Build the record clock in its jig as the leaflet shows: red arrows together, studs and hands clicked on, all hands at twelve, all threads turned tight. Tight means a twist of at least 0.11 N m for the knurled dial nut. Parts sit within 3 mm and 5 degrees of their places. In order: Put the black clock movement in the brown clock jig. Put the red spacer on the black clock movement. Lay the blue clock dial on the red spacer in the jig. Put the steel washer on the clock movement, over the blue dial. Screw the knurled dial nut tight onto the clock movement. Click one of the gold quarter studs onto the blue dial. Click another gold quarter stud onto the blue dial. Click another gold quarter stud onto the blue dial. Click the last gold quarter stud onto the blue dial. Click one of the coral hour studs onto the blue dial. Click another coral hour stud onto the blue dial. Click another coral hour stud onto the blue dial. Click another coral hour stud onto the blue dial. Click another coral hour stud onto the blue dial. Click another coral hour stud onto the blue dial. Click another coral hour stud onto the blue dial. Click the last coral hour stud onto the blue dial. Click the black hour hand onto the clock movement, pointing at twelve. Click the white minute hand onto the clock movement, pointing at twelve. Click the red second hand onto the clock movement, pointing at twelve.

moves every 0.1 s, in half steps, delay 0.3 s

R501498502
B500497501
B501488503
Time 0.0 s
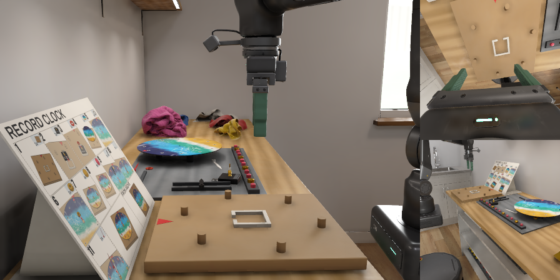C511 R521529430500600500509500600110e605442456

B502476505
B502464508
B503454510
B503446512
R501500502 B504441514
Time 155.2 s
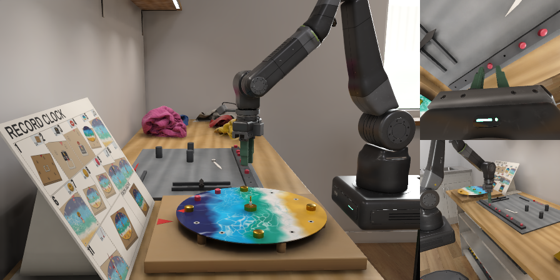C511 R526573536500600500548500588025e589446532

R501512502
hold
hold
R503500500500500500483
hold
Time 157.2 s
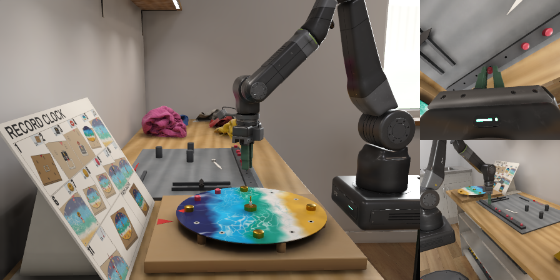C511 R526574535500600500548500588012e587447532

R514478391
R515494388
R515500385
R515500385
R515500385
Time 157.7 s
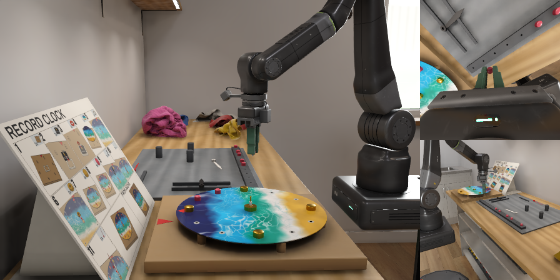C511 R528560515500600501548500588012e599443527

R515502388
R514504396
R512508413
R507522448
R503530482
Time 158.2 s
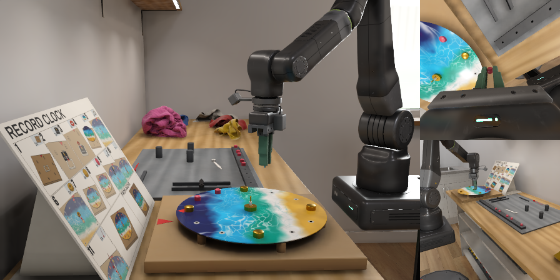C511 R532560484500600501548499588012e598445516

R502520499
R501506502
hold
hold
hold
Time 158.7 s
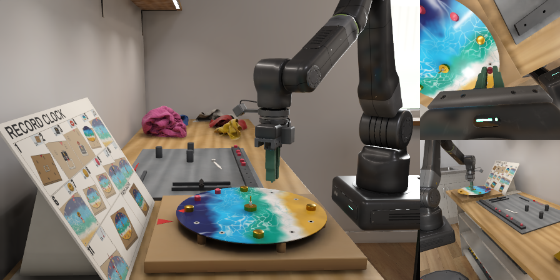C511 R534565471500600500548500588012e596448508

hold
R501500504
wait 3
R501514502
R503528500
R503528500
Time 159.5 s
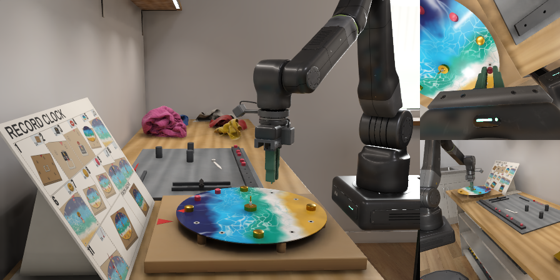C511 R534565471500600500548500588012e595448508

R501518502
hold
hold
R501498502
hold
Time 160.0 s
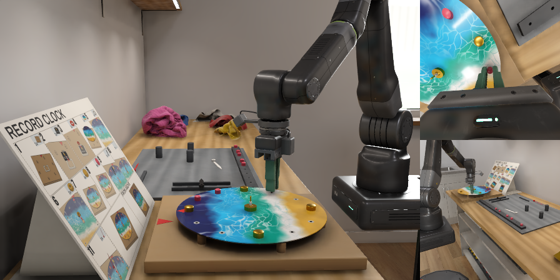C511 R534571471500600500548500588012e593450506

R501500502
R501506502
R501512502
R501514502
R501518502
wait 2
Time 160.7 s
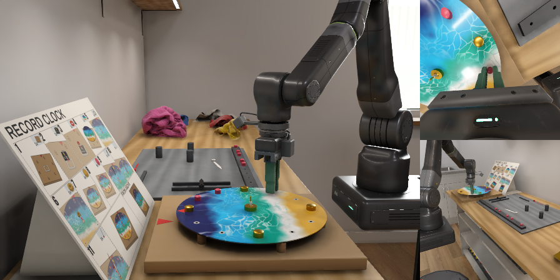C511 R534572471500600500548500588012e592450505

R501508502
R501500502500500500513
R501498502
hold
hold
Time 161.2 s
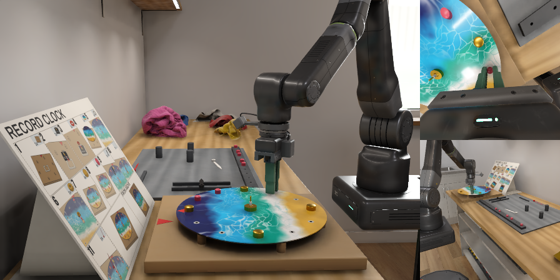C511 R534572471500600500548500588012e592450505

hold
hold
R502480506
R500464516
R496472549
R493488583
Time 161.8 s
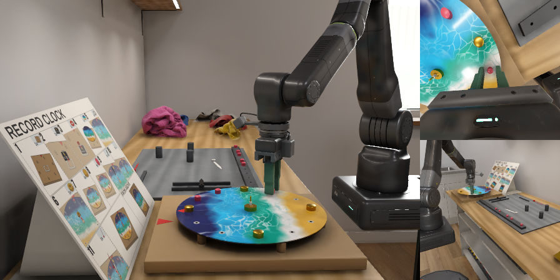C511 R534571471500600500548500588025e593450506

R490496606
R491498616
R490500618
R490500618
R489500617
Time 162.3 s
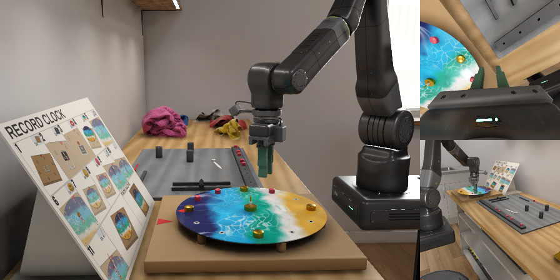C511 R532567491500600499548501588025e595446515

R488498618
R489500620
R490500618
R489500617
R488500615
